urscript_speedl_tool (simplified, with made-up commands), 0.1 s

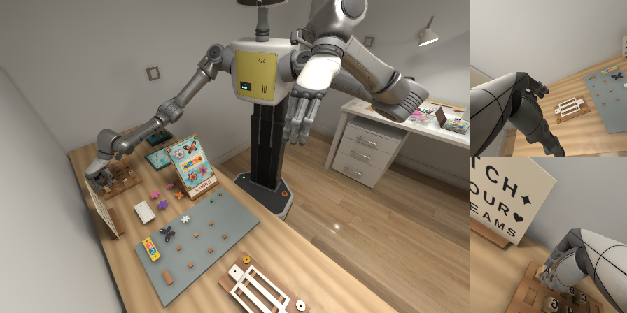R -630 655 622, 0 100 1, -76 0 -65, 3, tips 16 36 134, 17 64 135, 7 47 74, -11 43 65. L 141 239 409, 0 100 0, 52 0 85, 104, tips 9 10 133, 25 -112 135, 7 -113 135, -11 -113 131. Base. Camera 712, -3 63 78, 100 4 0

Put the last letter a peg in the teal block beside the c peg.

right: speedl(in_tool([-0.083, -0.079, -0.123, 0.00, 0.00, 0.00]), a=5)
right: rq_move(255)
right: set_thumb([0.000, 0.000, 0.000])
right: set_index([0.000, 0.000, 0.000])
right: set_middle([0.000, 0.001, -0.014])
right: set_ring([0.000, 0.001, -0.010])
left: speedl(in_tool([-0.003, -0.003, 0.002, 0.00, 0.00, 0.00]), a=5)
left: rq_move(0)
left: set_thumb([0.000, 0.000, 0.000])
left: set_index([0.000, 0.000, 0.000])
left: set_middle([0.000, 0.000, 0.000])
left: set_ring([0.000, 0.000, 0.000])
set_base([0.000, 0.000, 0.00])
